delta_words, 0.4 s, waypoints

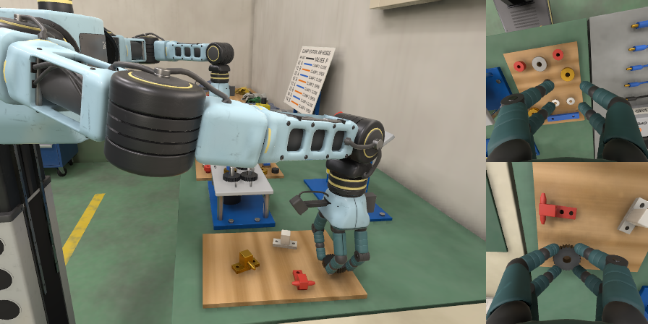R 174 350 481, 1 100 0, -19 0 98, 20, tips 19 -18 129, 19 18 130, -19 16 130, -19 -16 130. L -70 255 1073, 0 100 0, 1 0 100, 36, tips 19 26 131, 19 -26 131, -19 -26 131, -19 26 131. Base. Camera 392, 1 34 94, 100 -3 0

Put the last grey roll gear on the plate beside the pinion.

R left 72 up 70 away 113 cw 1 close 15t500506498i500489496m500491497r500510496 L away 1 tipaway 0 close 1t500499500i500500500m500500500r500500500 B500500500
